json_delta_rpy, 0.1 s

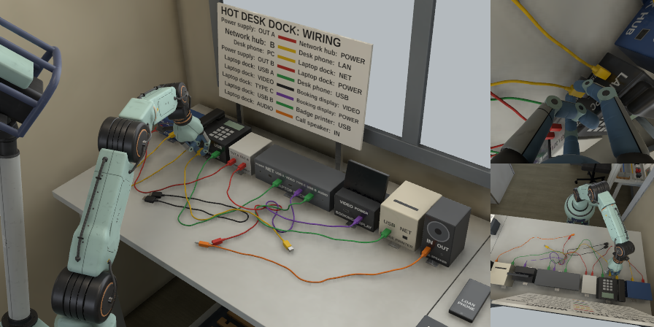R 619 254 45, 29 1 -96, 96 0 29, 21, tips 0 29 102, 12 4 148, -13 4 147. Base. Camera -506 -1006 1179, 59 56 -58, 65 -76 -7

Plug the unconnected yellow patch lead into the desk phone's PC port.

{"arm": {"position": {"x": 0.7, "y": 0.2, "z": 0.0}, "grip": 0.04}}
